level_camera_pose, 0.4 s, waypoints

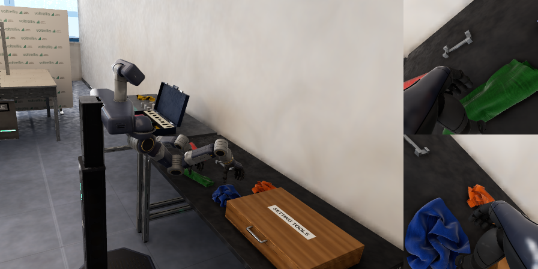R 221 813 1529, 0 100 0, 77 0 64, 68, tips 15 5 124, 21 88 125, 4 88 125, -12 89 122, -28 91 108. L 34 903 1769, 0 100 0, -74 0 -68, 66, tips 15 -6 124, 21 -87 125, 4 -87 125, -13 -87 122, -27 -87 110. Base. Camera 1799, 3 35 94, 100 -8 0
R555703632500600500577500564068t500500500i500500500m500500500r500500500l500500500 L508726692500600500426500432066t500500500i500500500m500500500r500500500l500500500 B500500500

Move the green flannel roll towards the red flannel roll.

R536716663501600500563500577069 L496725704500600500420500440066i500500501l499497499
